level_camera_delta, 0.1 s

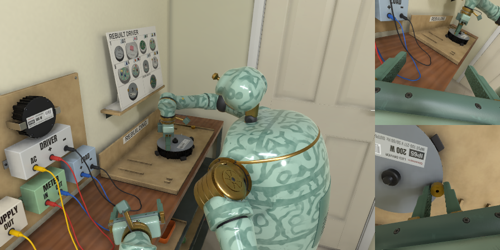R -72 599 1117, 0 100 0, 11 0 -99, 23. L -125 530 618, -16 19 97, 98 -10 18, 110. Base. Camera 677, 1 40 92, 100 -3 0

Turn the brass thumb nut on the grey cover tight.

R500499500500500500515 L500500500 B500500500
